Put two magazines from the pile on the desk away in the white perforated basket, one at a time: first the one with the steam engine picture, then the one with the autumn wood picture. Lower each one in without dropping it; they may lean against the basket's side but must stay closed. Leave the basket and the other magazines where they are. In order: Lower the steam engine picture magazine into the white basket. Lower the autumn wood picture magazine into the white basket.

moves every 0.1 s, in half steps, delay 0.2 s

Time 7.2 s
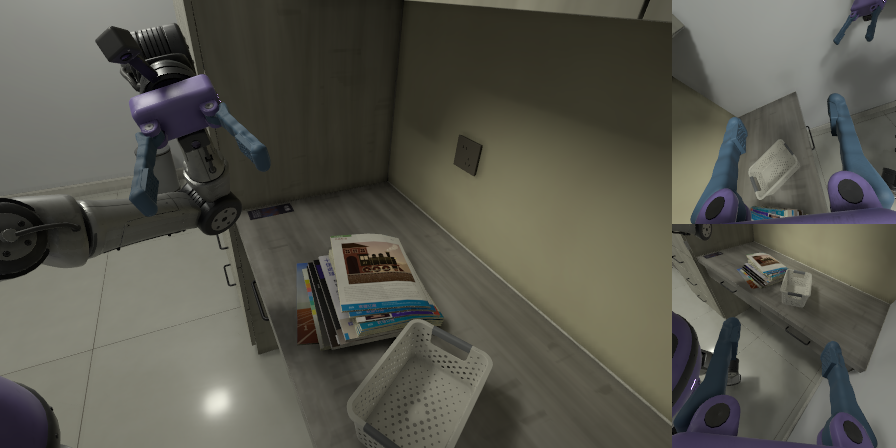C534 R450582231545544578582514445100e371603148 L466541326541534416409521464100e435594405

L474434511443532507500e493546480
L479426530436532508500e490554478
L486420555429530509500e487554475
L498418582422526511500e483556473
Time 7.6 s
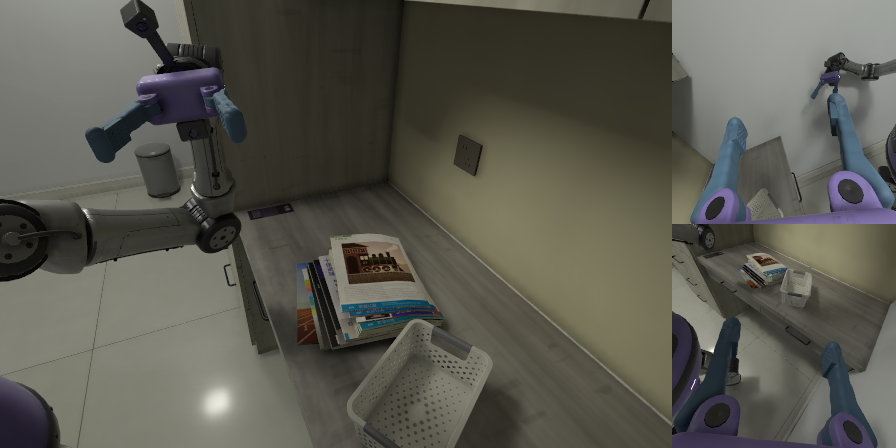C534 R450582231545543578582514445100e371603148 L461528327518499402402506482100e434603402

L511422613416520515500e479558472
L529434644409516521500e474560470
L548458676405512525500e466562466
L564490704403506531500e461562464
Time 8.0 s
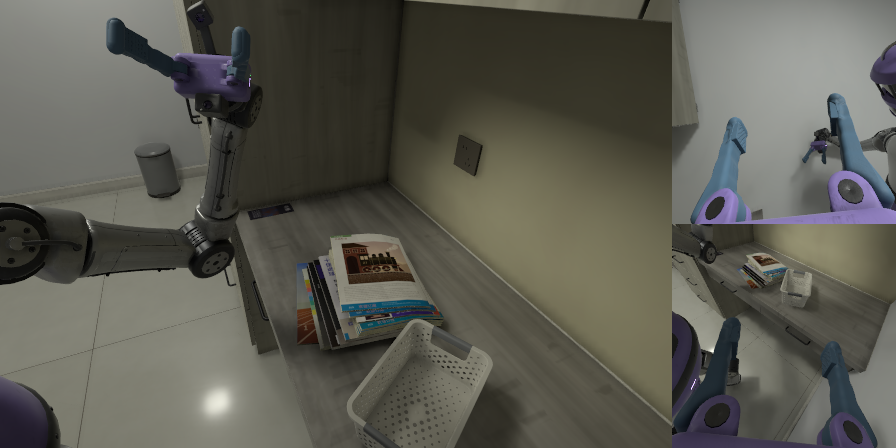C534 R450582231545544578582514445100e371603148 L461511347504444418400491501100e430614396

L577530727400500536500e455560462
L585574739401494541500e453556463
L579594726411478543500e461542469
L563584691432458543500e479522483
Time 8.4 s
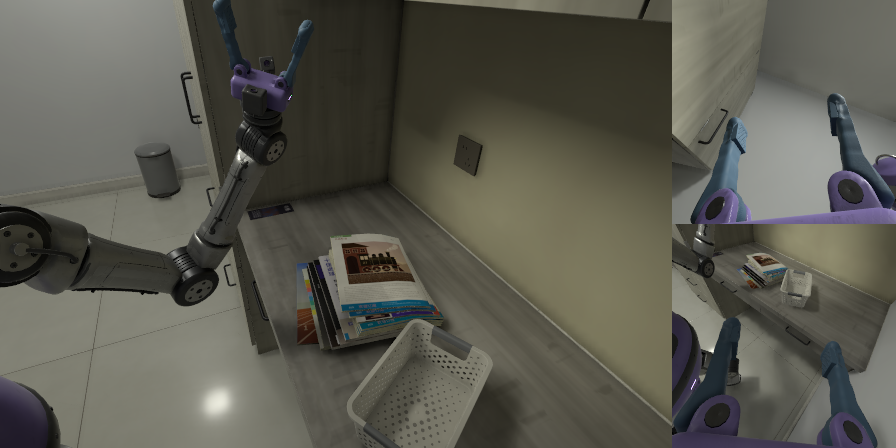C534 R450582231545543578582514445100e371603148 L476512394522405476405473517100e422627389

L547566658454448548500e495504496
L537562639465446553500e504498500
L527568628471450555500e507494503
L515574615477454560500e509494504
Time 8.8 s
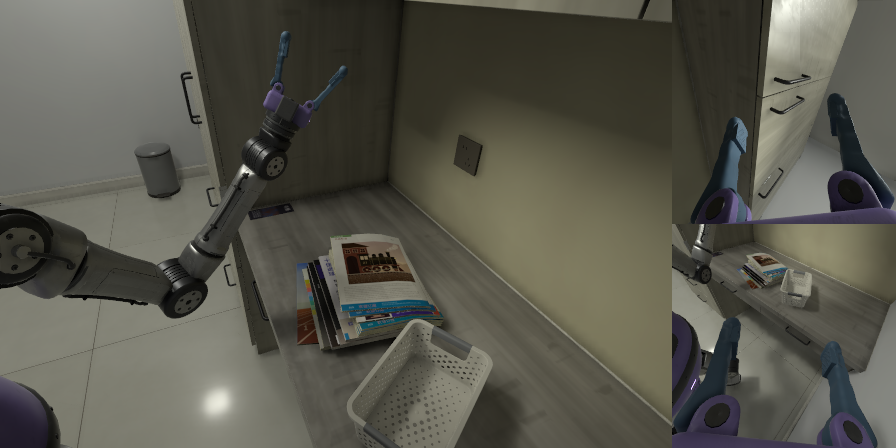C534 R450582231545543578582514445100e371603148 L489529434551419530414448506100e416632386

L498574603482458564500e511494505
L484572591486466566500e511492505
L477574575490474565500e511490505
L475578559492484566500e509492504
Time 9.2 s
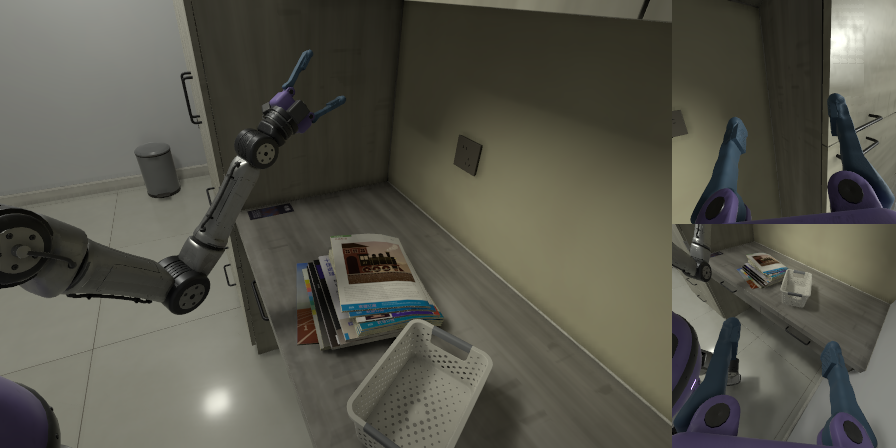C534 R450582231545544578582514445100e371603148 L491546459565454560447416493100e417631387

L475580544495492565500e511492505
L474578530495500563500e508492506
L475576518497508559500e508492508
L481580505496520552500e504494506
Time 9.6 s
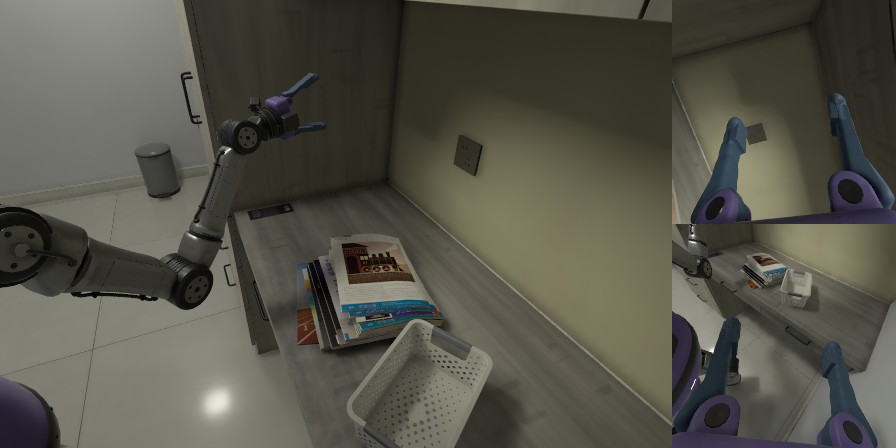C534 R450582231545543578582514445100e371603148 L486564470573491568494400493100e418630388

L492586492489532541500e497496507
L502580484484538524500e491498507
L508566480483538510500
L507552477484536502500
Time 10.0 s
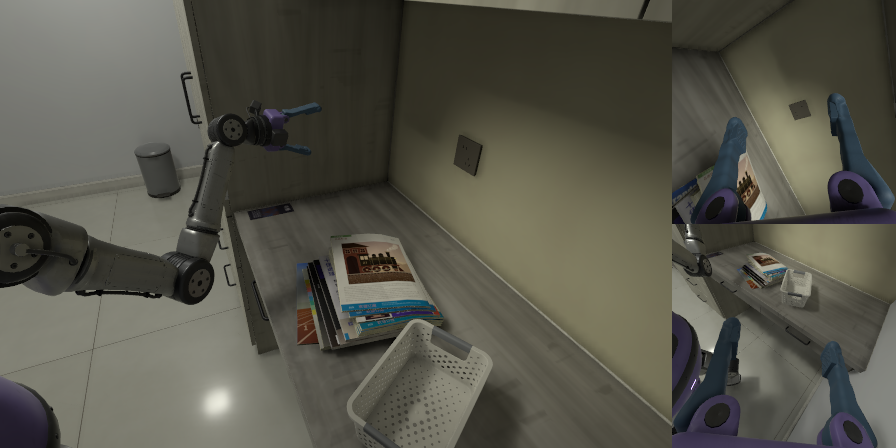C534 R450582231545544578582514445100e371603148 L483581471582521553527404496100e419628390

L504540476486532498500
L499530476487528495500
L496524479490526494500
L495518481493522495500e487500505
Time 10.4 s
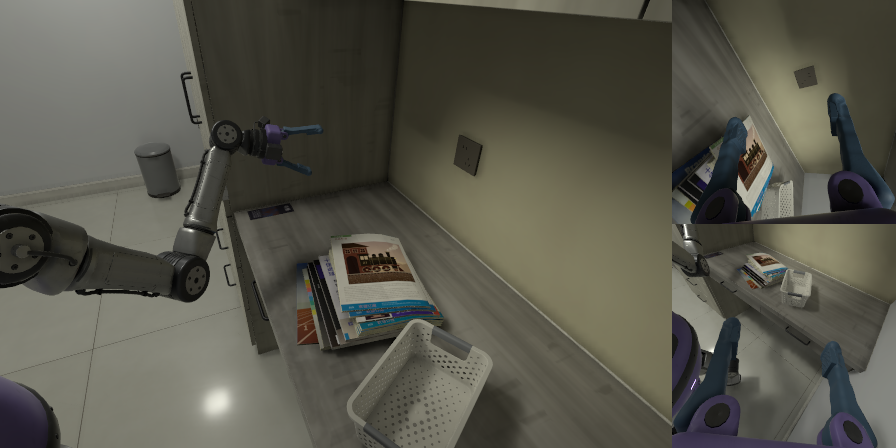C534 R450582231545543578582514445100e371603148 L484591466592526530528404499100e416629391

L496512483495520496500e486500507
L495508487495516496500e491498505
L496504490496512494500e495500502
L497502492497508497500
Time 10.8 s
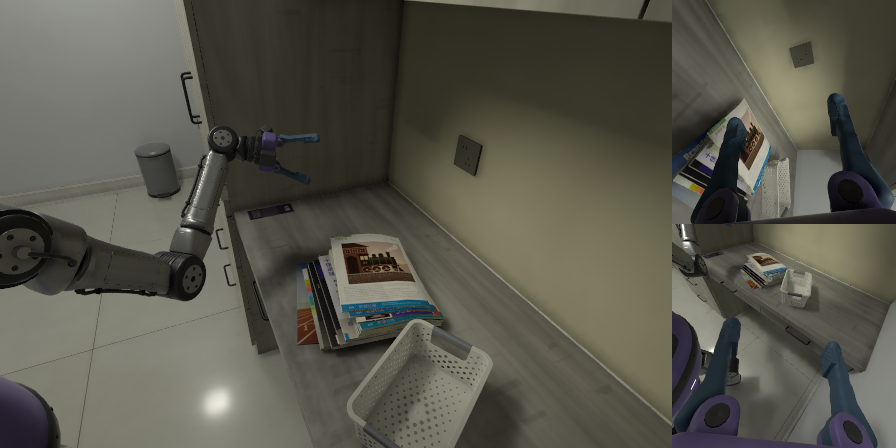C534 R450582231545544578582514445100e371603148 L483596461597523511523403501100e414629392

L497502497498504499500
L498500499
hold
hold
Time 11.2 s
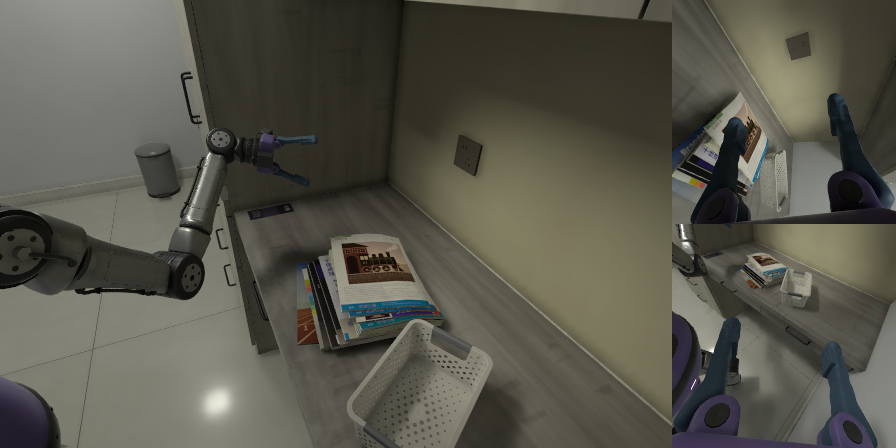C534 R450582231545544578582514445100e371603148 L482596460598521505521402501100e413629392

hold
R500508500e500506500 L500508500e500506500
R500520500e500520500 L500520500e500520500
R500534500e500534500 L500536500e500534500
R500546500e497544501 L500546500e499542497
R500552500e496546500 L500552500e498544495
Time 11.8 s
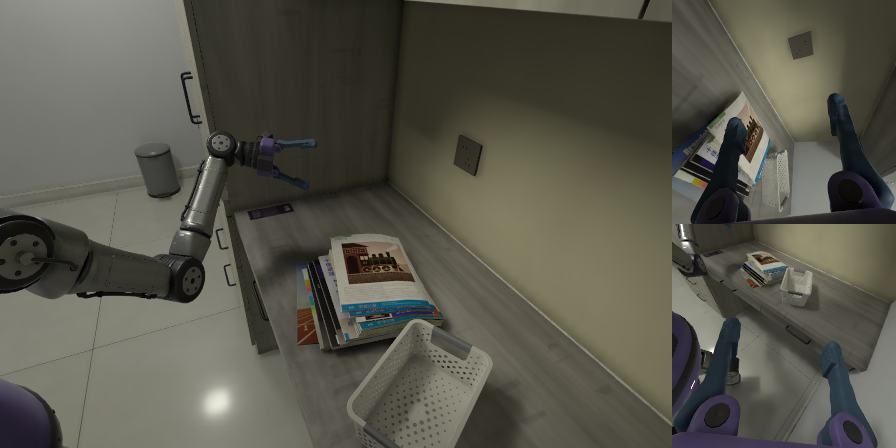C534 R450584231545544578582514445100e371605148 L482598460598521506521402501100e413631392

R500546500e496542500 L500546500e499542497
R500540500e500538500 L500538500e500538500
R500536500e500538500 L500534500e501538503
R500538500e500538500 L500538500e502540501
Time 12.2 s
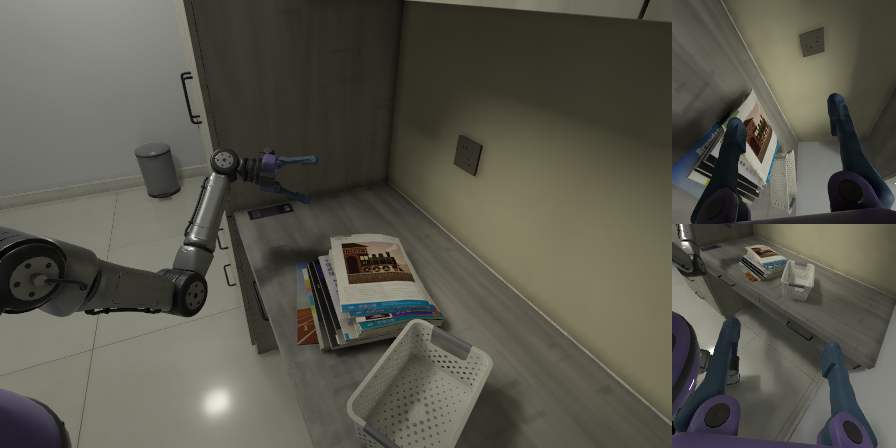C534 R450595231545543578582514445100e370614149 L482609460598521506521402501100e412640391

R500538500e500540500 L500540500e500540500
R500538500e500538500 L500538500e500540500
R500538500e502538501 L500536500e499538502
R500530500e504536500 L500530500e500536504
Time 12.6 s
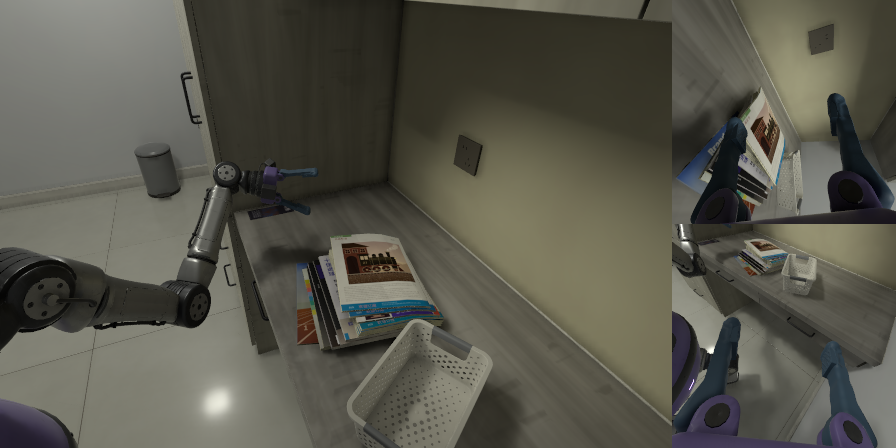C534 R450604231545543578582514445100e370623149 L482619460598521506521402501100e413649391

R500516500e506524500 L500518500e502524505
hold
hold
hold
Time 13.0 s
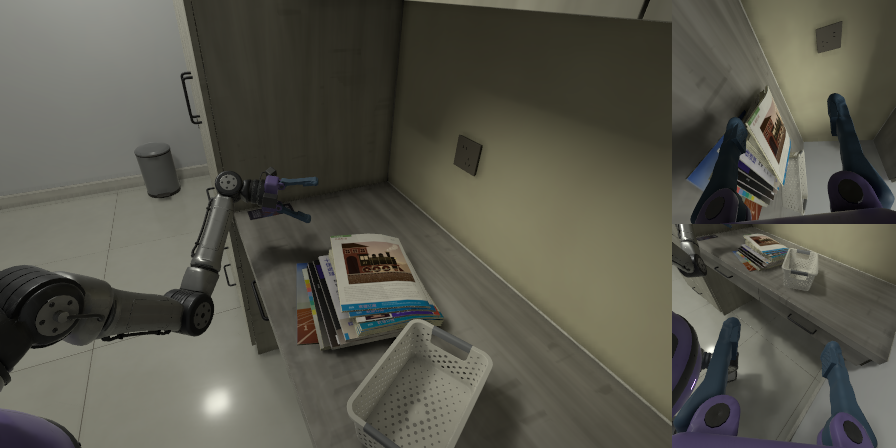C534 R450609231545544578582514445100e371630148 L482624460598521506521402501100e413656392

hold
hold
L500500500
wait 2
L515516500501500498460
L532536500501500498460
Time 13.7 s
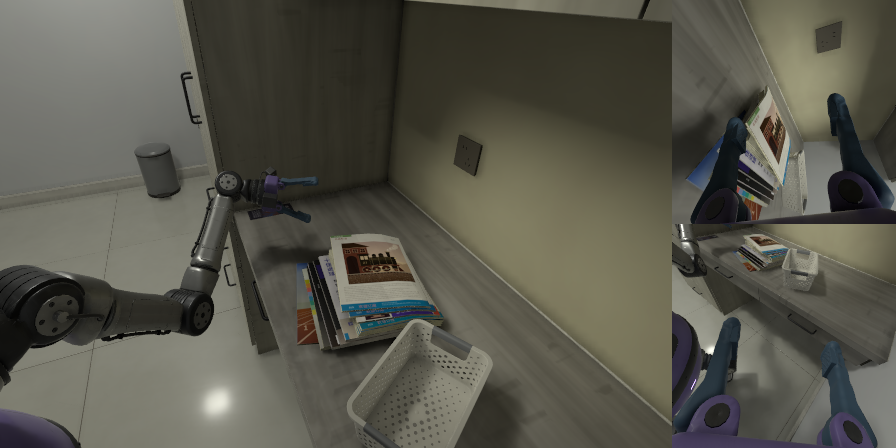C534 R450609231545544578582514445100e371630149 L482624460598521506521402501100e413656392

L544550499498500499460
L550556499498500499460
L553560498499500497460
L553558498499500497466
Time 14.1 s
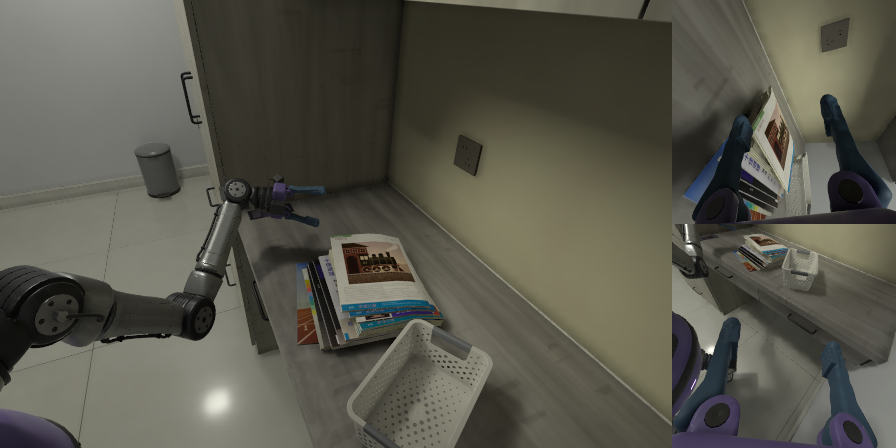C534 R450610231545544578582514445100e371630149 L488630460598520505520402502073e414658390

L552552496
L551546493
L543532490
L534514486
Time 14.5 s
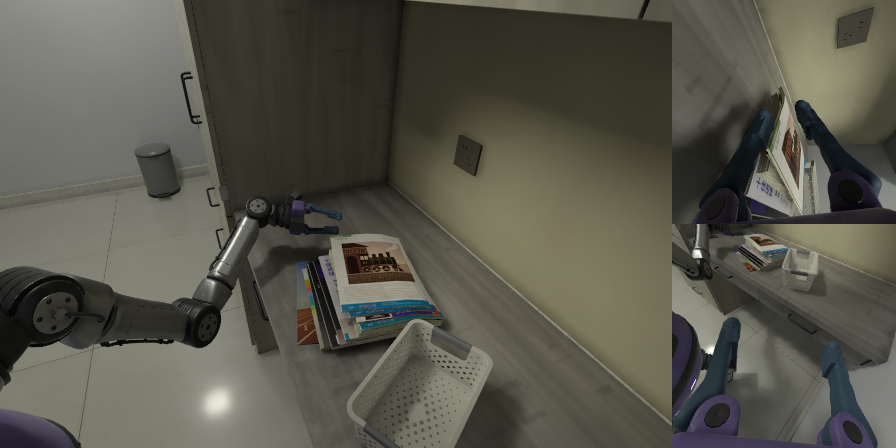C534 R450609231545544578582514445100e371630149 L500643459598519505519402502026e418659386

L527506483
L522504483e515504485
L513502490
hold
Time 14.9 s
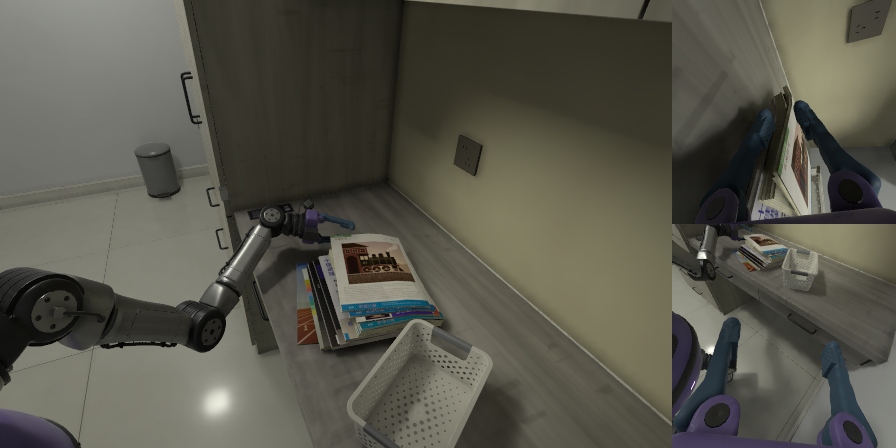C534 R450610231545544578582514445100e371630149 L508647456598519505519402502026e421659384

R500500500 L500498500
hold
L500500500501500498474
hold
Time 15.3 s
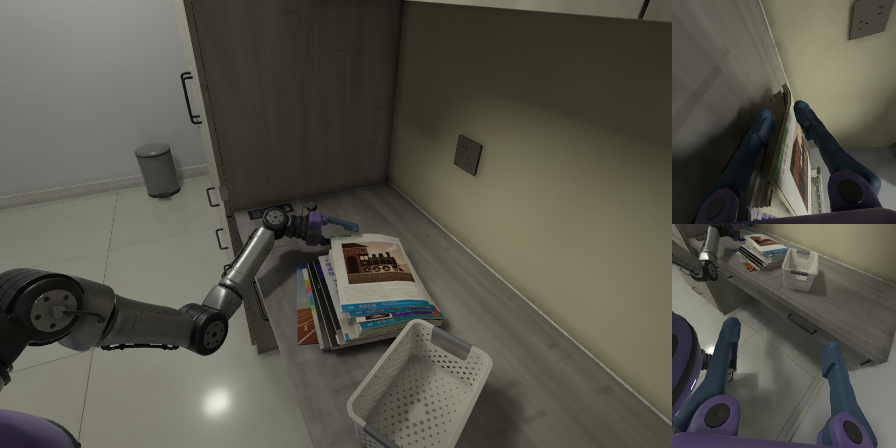C534 R450610231545544578582514445100e371630148 L510647455598519505519402502026e423659383

hold
hold
hold
hold
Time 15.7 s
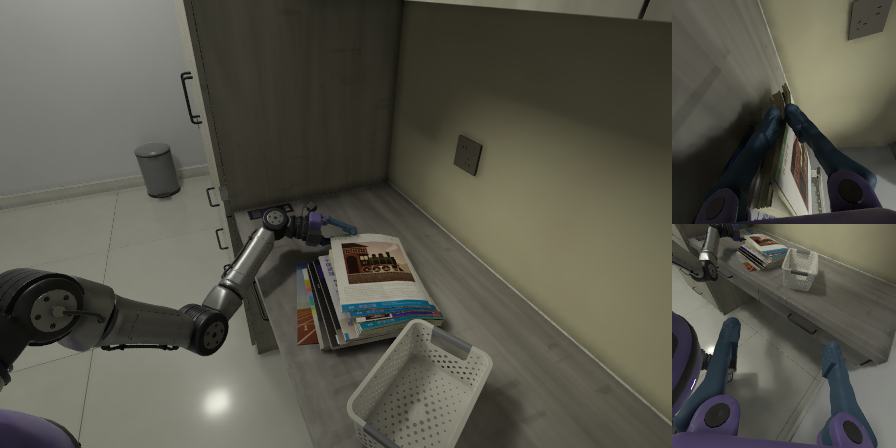C534 R450610231545544578582514445100e371630149 L510647455598518505518402502004e423659382

hold
L501484498507500499500
L500466496515502495500
L500448494523502492500
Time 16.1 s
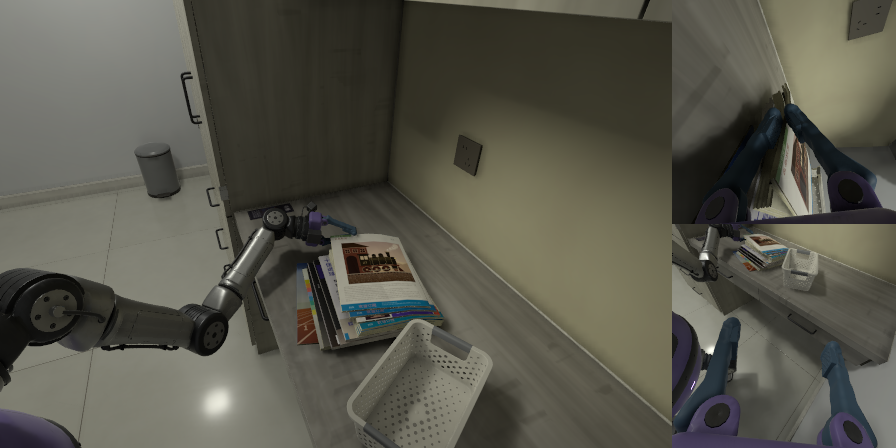C534 R450610231545544578582514445100e371630149 L510647455598518505518402502004e423659382

L500440494527502492500
L501436492530504491500
L499434491531504489500
L499432487530502491500
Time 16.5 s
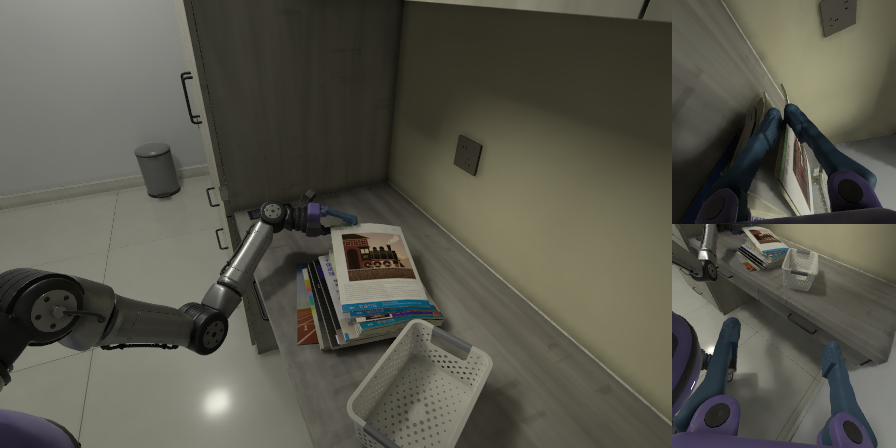C534 R450610231545544578582514445100e371630149 L510636454599512507513402483004e423659383

L498430480531500493500e504498500
L496430474534496497500e503500497
L493430469535494499500e498502499
L492428462534494501500e493502501
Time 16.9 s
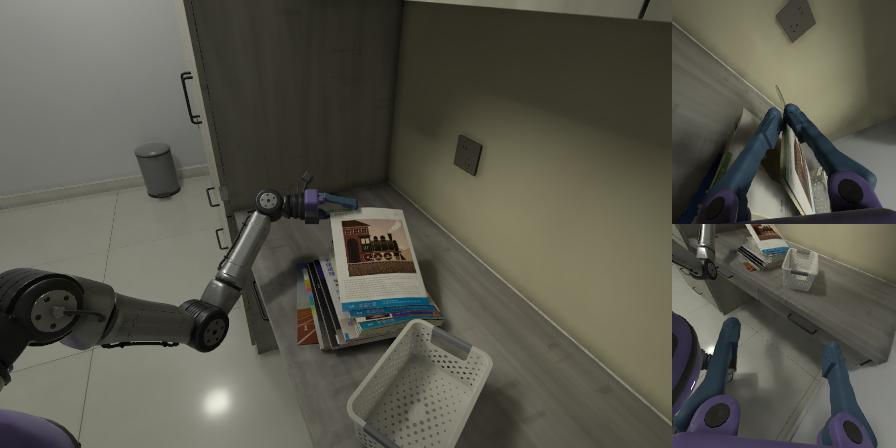C534 R450610231545544578582514445100e371630149 L510623451600505507508407463004e423658384

L490428457536492502500e489500506
L491430455535490504500e470498520
L492434451534488506500e468496526
L497438445533488505500
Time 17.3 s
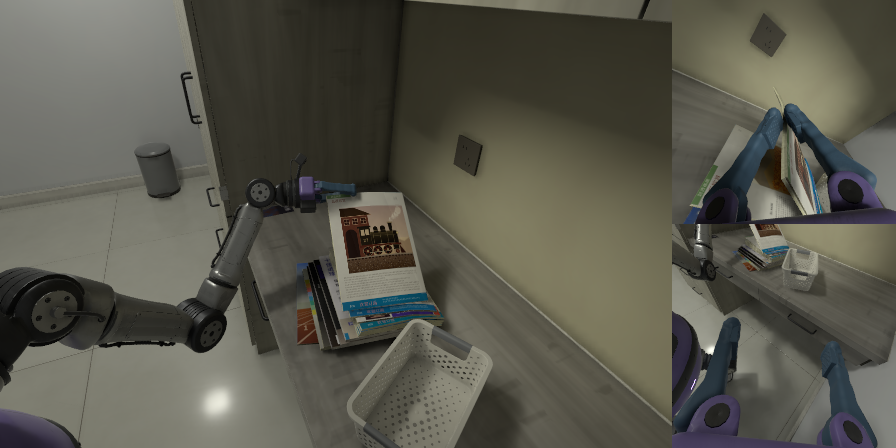C534 R450610231545544578582514445100e371630149 L508605442599504515513423438004e421658385

L499444441533486505500
L500450437532484507500
L503454436531484509500
L504456432529482508500e518484510
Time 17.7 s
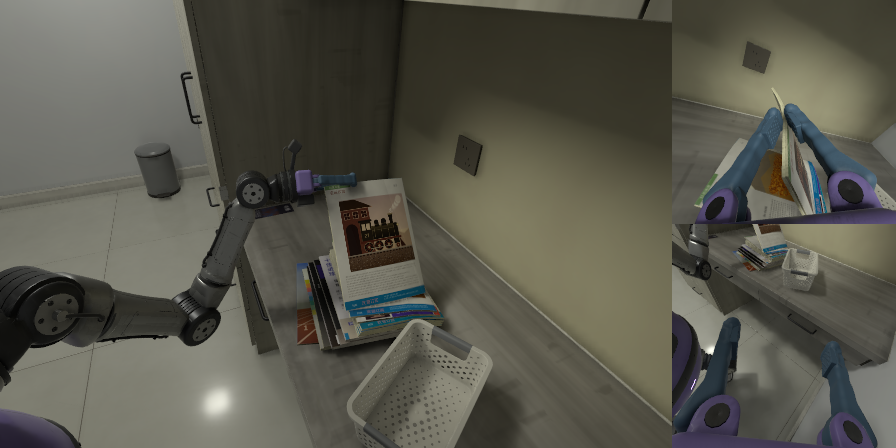C534 R450610231545544578582514445100e371630149 L507594431597503525522439424004e417657389

L505456431529482508500e524480510
L513454423531484509500e528466520
L522452416531488509500e533450529
L532454412527492509500e542436535
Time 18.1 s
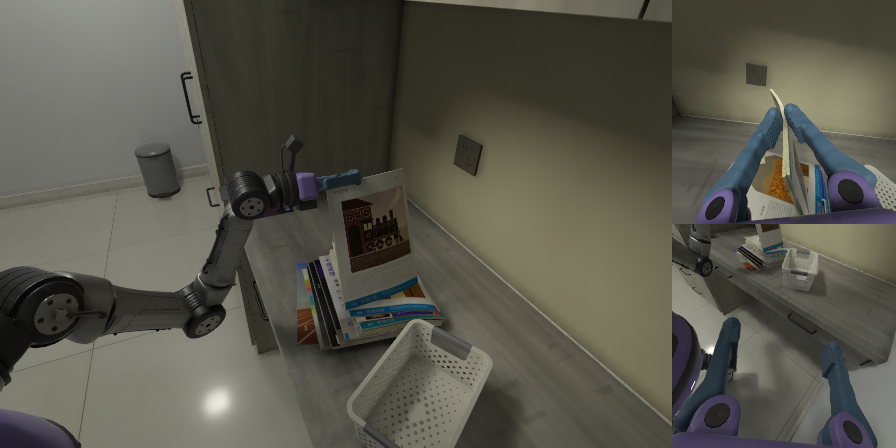C534 R450610231545544578582514445100e371630149 L508583414591502541538463415004e420654391

L538456410524494510500e548422535
L538456410520494508500e561418521
L536456409515494506500e569416505
L534466414509490504500e573424485
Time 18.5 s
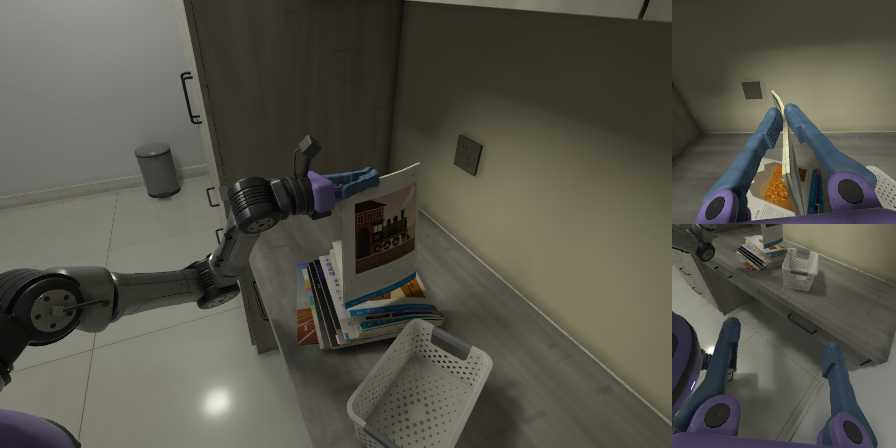C534 R450610231545544578582514445100e371630149 L515573394588500548547484413004e429640398

L530478417504486502500e578450459
L531488411502486501500e585474425
L534494402504486502500e583490405
L535496400504486500500e573492398
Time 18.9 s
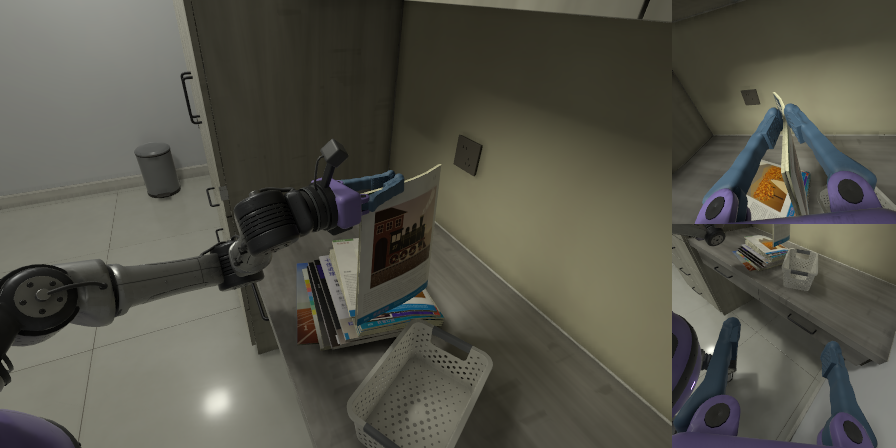C534 R450610231545544578582514445100e371630149 L522567376583500556556490418004e446624395

L533500401504486500500
L530500406504488502500
L531500411504490502500
L531502415504492502500
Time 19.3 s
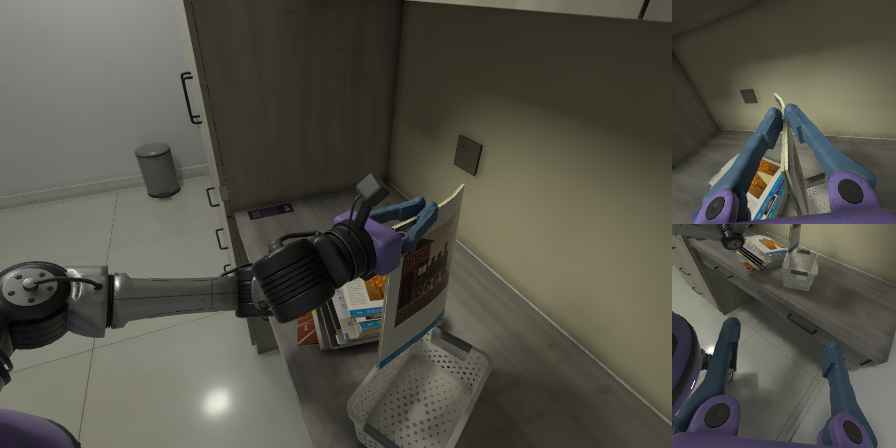C534 R450610231545544578582514445100e371630149 L530566354575499566566493425004e462622373

L529504419502492501500
L525502430502494501500
L518502447502496501500
L510500472
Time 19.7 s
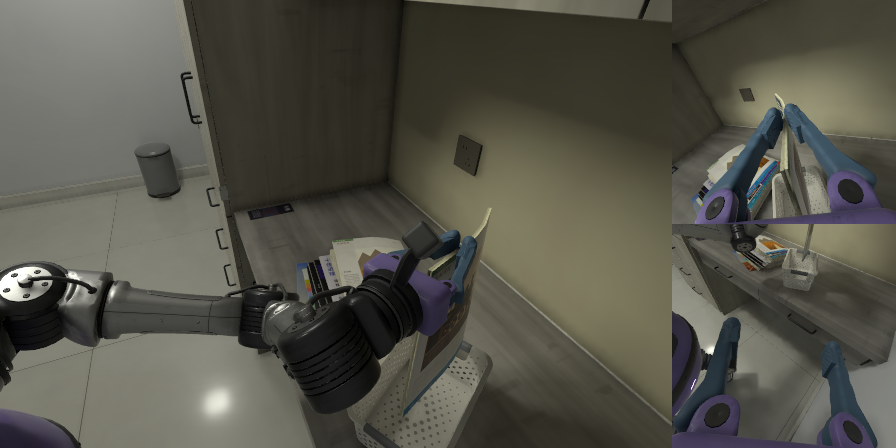C534 R450610231545544578582514445100e371630149 L536567336570499571571495430004e470618354

L504500491500500500500
hold
L500500500
L500500500502500501500
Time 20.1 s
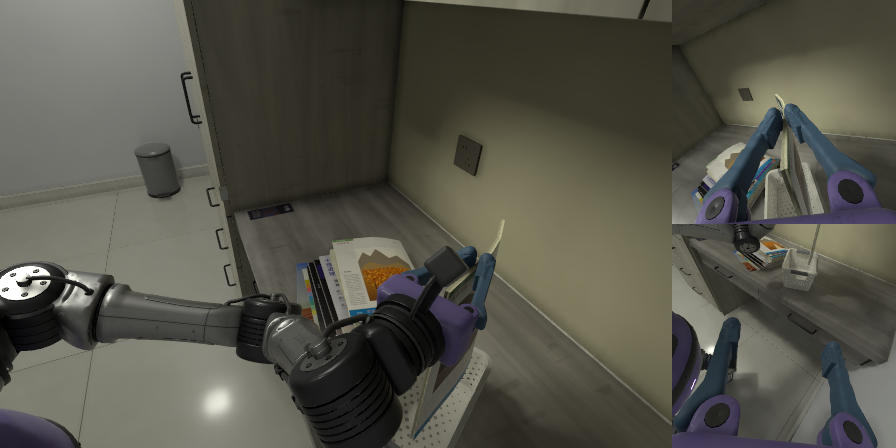C534 R450610231545544578582514445100e371630149 L538567330569499572572496431004e471617347

hold
hold
L500514500503498497500e496516498
L499534497507498494500e488542497
L496550498506498492500e484550502
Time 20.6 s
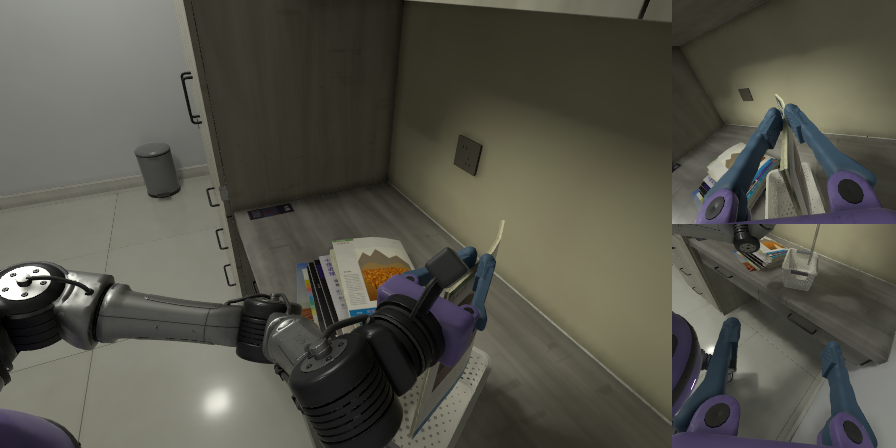C534 R450610231545544578582514445100e371630149 L538567330569499572572497431004e471617347

L495556502504498491500e478558500
L491556505501498492500e478556502
L491556505499498493500
L485552509497498492500e475546507
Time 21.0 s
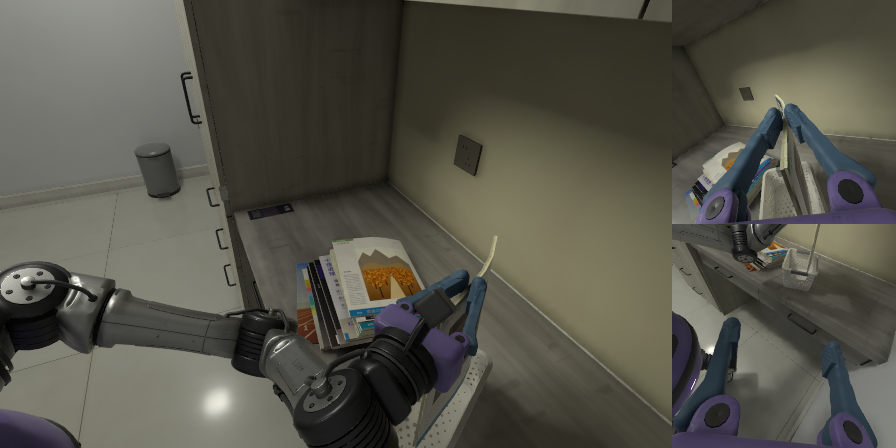C534 R450610231545544578582514445100e371630149 L538577330568492573573495432004e468627347

L481552514495500491500e470554505
L473546519490500487500e464558504
L462536528487498484500e462554508
L456528532486498481500e463546517
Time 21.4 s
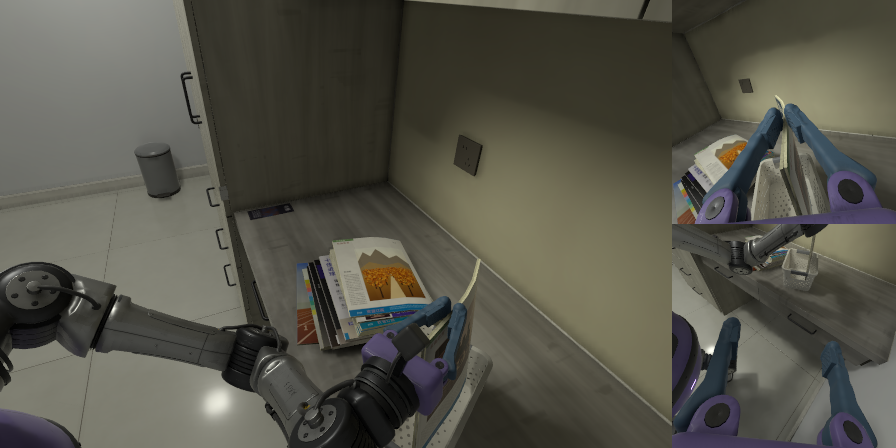C534 R450610231545544578582514445100e371630149 L535588332567491574573490432004e462638349

L456524532485500479500e460548512
L456524534485500479500e459546511
L456526534485498479500
L456528532484498480500
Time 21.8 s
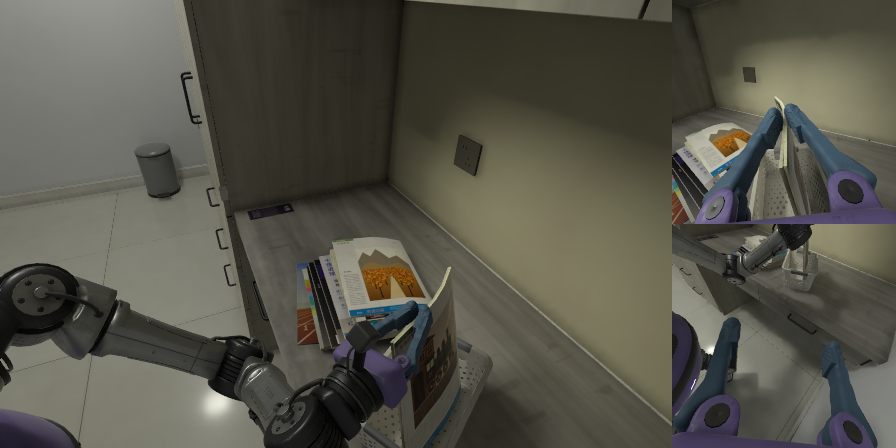C534 R450610231545544578582514445100e371630149 L526596339566489574570472434004e453650351

L459532531484498480500
L462534530484500480500
L462536528484500480500e449538509
L462538528484498480500e444540500
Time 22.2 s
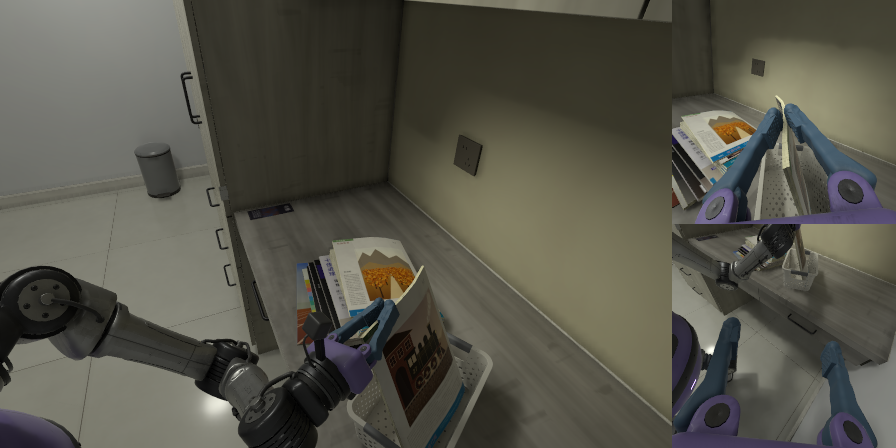C534 R450610231545543578582514445100e371630149 L517601345564488576565456438004e444657357

L462538528484498480500e445532512
L462538528484500480500
L462538528486500481500
L468532524487500484500
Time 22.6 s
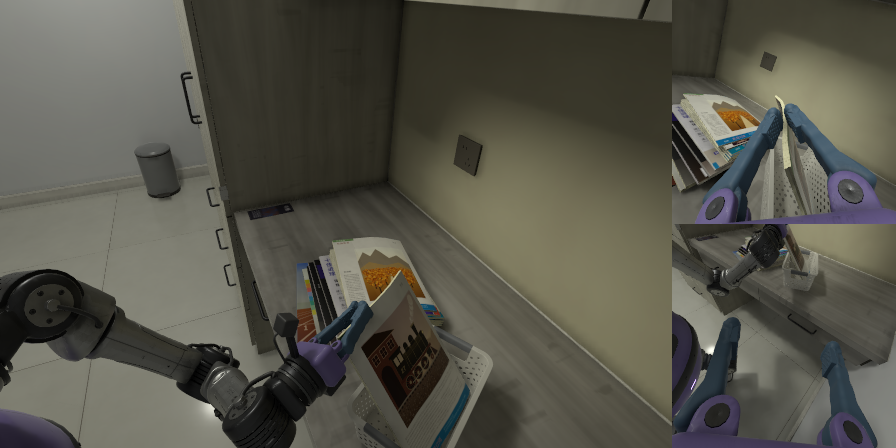C534 R450610231545543578582514445100e371630149 L507610353562487578555437445004e433665360

L475526518488498486500
L482522512491498490500
L487518510495500491500
L491512507496500494500
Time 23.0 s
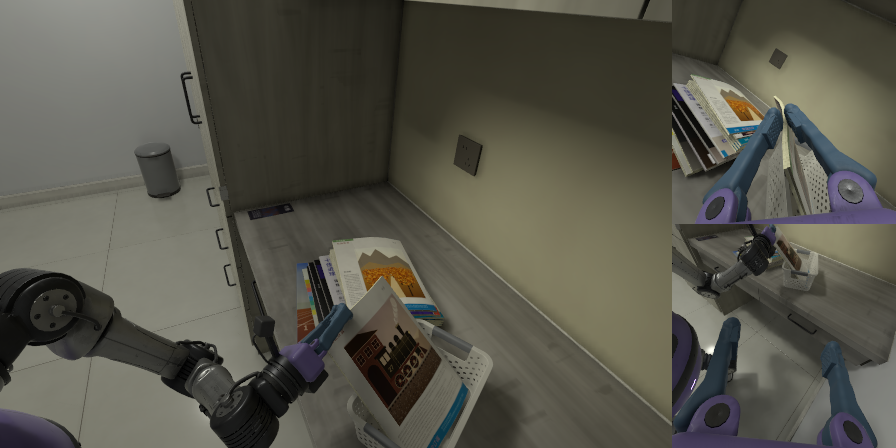C534 R450610231545544578582514445100e371630149 L500617358560487579546426452004e423668364

hold
L500500500
hold
L500500500500500500540
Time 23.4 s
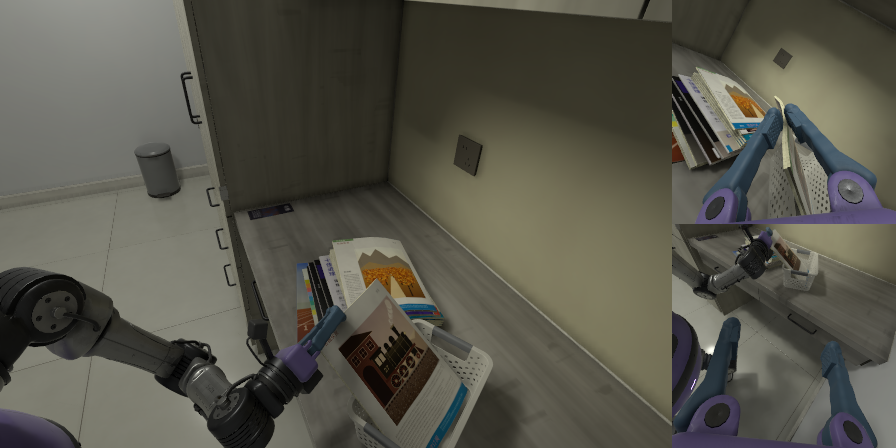C534 R450610231545544578582514445100e371630149 L498620359559486579543422454004e419669366

L500502500500500500540
L499502502500500500540
L499502502500500500540
L497504503500500500540
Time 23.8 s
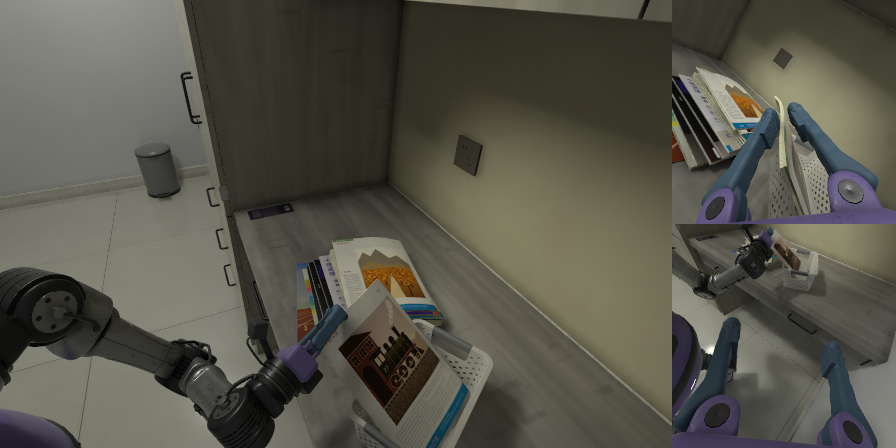C534 R450610231545544578582514445100e371630149 L498620359559487579543422455023e419669366

L487494505500500500540
L473478508
L474472526492504503500
L484478548481508505500
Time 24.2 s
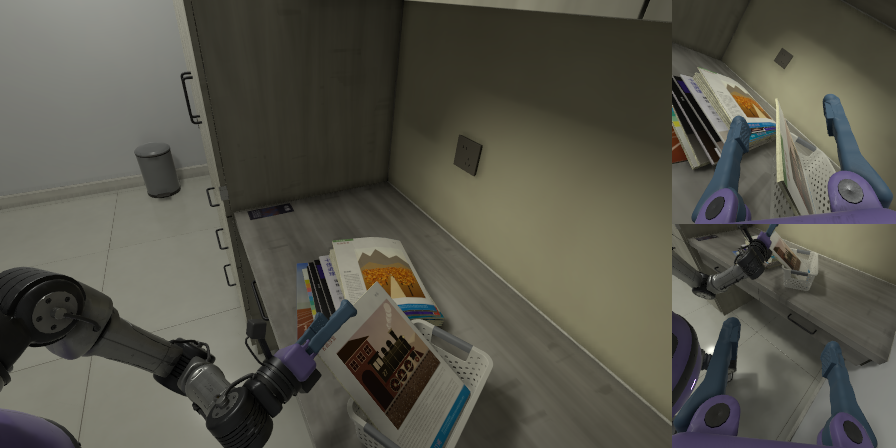C534 R450610231545544578582514445100e371630149 L498620360559487579543422454091e418669367

L499488560474510506500
L508496564468512508500
L512498564466514508500e503494514
L512498564468514508500e505492513
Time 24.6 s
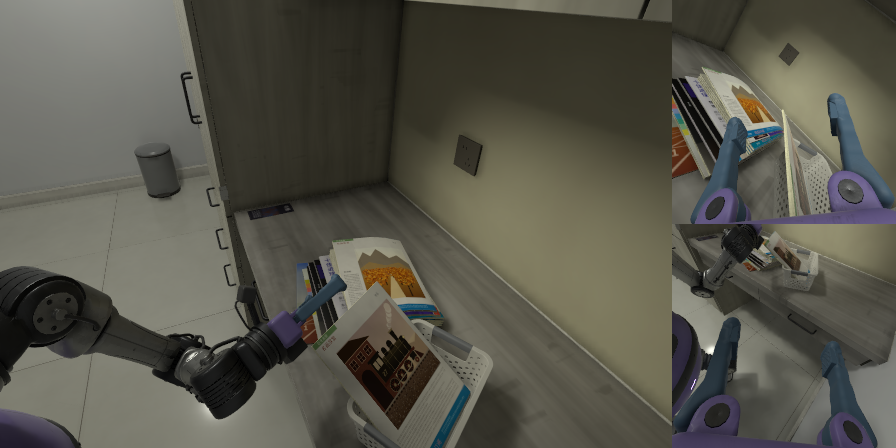C534 R450610231545543578582514445100e371630149 L493615367563496578543419460100e416669370

L512498564468514508500
L514500564466512508500
L514500564466512508500
L512498564468514508500
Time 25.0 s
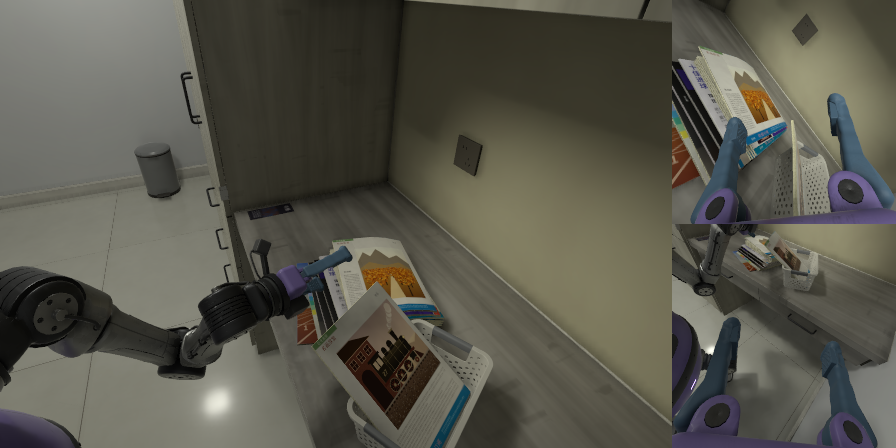C534 R450610231545543578582514445100e371630149 L496615382570518569546414476100e417667372

L511498563468514508500
L512500564468514508500
L511500567468514508500
L508500570467516506500
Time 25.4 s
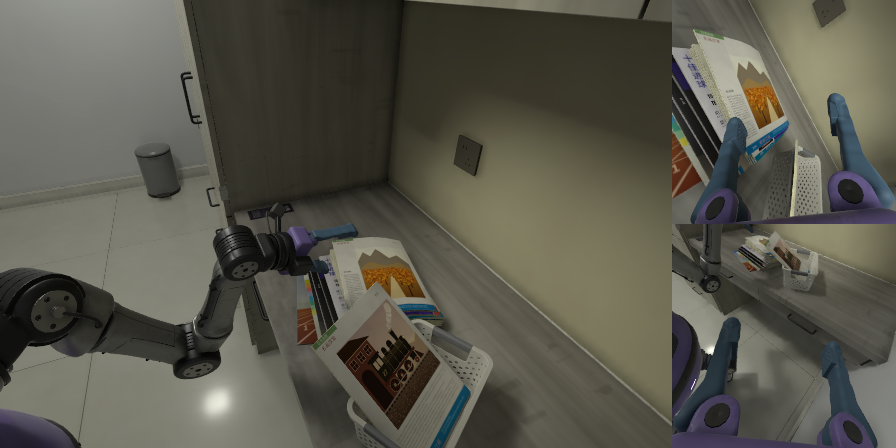C534 R450610231545543578582514445100e371630149 L499615398575541552550414496100e423664373

L499504580472518499500e526476515
L491510589477520493500e512484514
L480516594484520487500e499492513
L470520594491520481500e490500509
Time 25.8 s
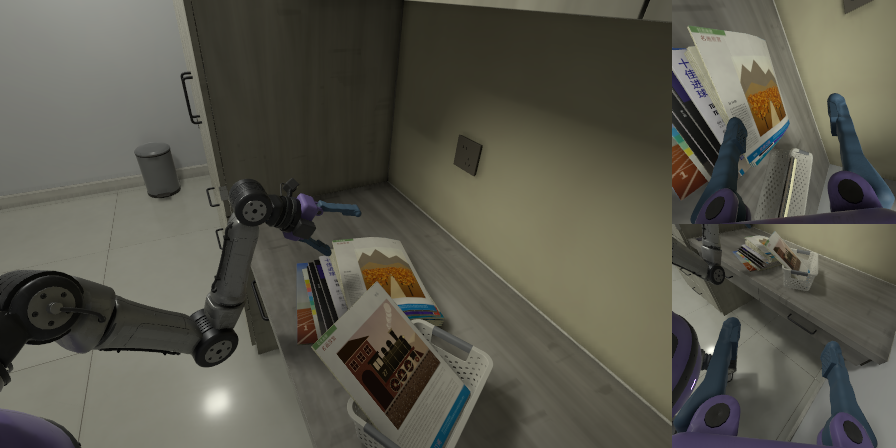C534 R450610231545543578582514445100e371631149 L501615414578554531554416509100e431658377

L464524591497520475500e484504506
L459526589503518471500e484504508
L456526584505516472500e486502512
L460524576504514474500
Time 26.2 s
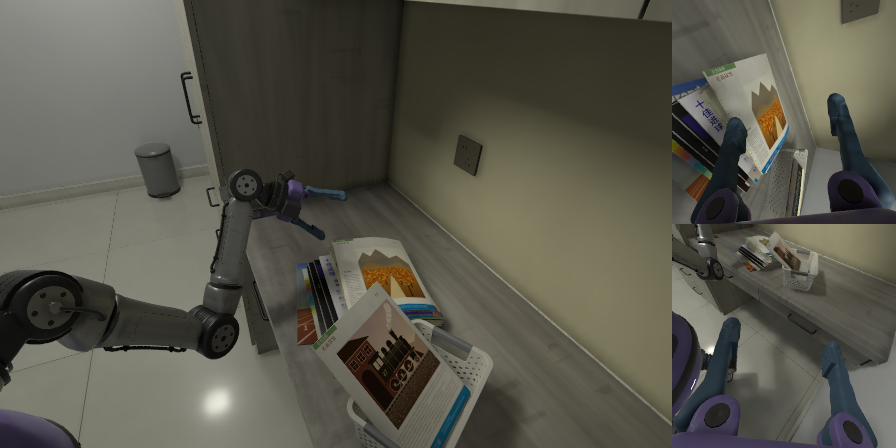C534 R450610231545543578582514445100e371630149 L495619434589544513543410508100e429657380

L468520562503512477500
L477516545502508484500
L487508525504504491500
hold
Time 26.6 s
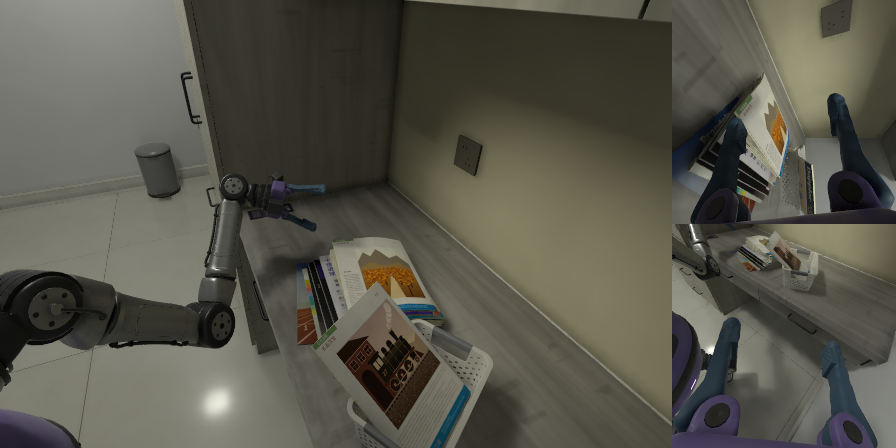C534 R450610231545543578582514445100e371630149 L486625451597524502524403502100e426656384

L499500502500500500500
hold
hold
L516518502499500502460
